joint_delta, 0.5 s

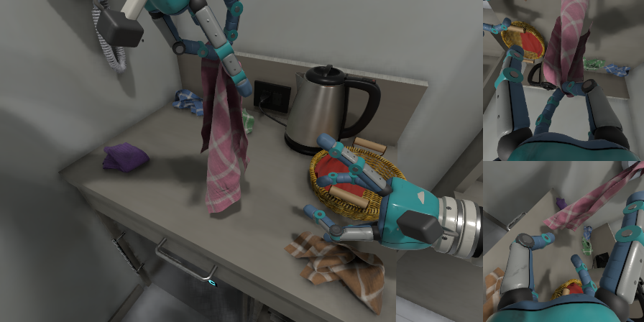R joints 1 16 -24 100 81 -48 16, 387 -43 280, 32 91 -26, 95 -31 7, 40, tips 0 -27 123, 96 0 109, 0 27 123, -94 0 111. L joints 58 44 -53 125 50 -88 26, 450 112 448, 49 -22 -84, -44 78 -46, 0, tips 0 7 120, 76 0 122, 0 -6 119, -75 0 121. Torso joints 560. Base. Head 13 41. Camera 158 18 532, 73 16 -66, 22 -98 0

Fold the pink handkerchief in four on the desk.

R488465509459559514447501t500500500i500500500m500500500r497500497 L505510499502512516457500t500490494i500500500m500516490r500500500 B500500500 E501500
